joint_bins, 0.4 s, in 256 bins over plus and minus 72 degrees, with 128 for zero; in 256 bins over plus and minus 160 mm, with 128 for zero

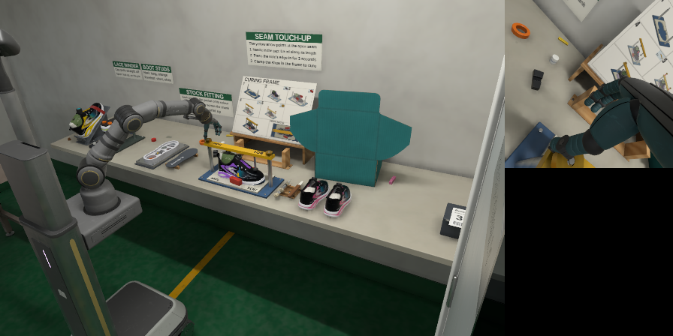R joints 43 38 31 70 -6 41 -20, 610 -177 183, 0 1 -100, 100 1 0, 61, tips 27 -1 103, 18 73 105, 3 73 105. Torso joints 502. Base. Camera -684 -1275 922, 72 49 -48, 53 -84 -7

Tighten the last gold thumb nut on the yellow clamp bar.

135 118 131 144 132 123 125 158 125 131 129 128 128 128 128 128 128 128 128 128 128
